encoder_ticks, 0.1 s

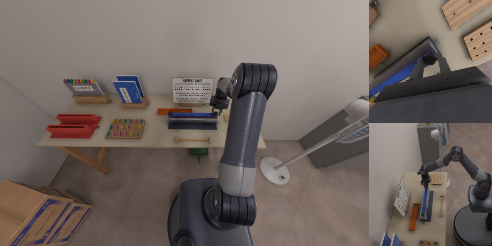R joints 7 48 72 0 60 -168, 583 -62 107, 0 0 -100, -32 -95 0, 36. Torso joints 505. Base. Head 0 52. Camera 17 153 723, 61 0 -79, 0 -100 0
2126,2595,2867,2052,2731,134,36,505,0,0,2048,2047,2639

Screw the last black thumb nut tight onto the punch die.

2126,2597,2867,2051,2731,134,17,505,0,0,2048,2046,2639
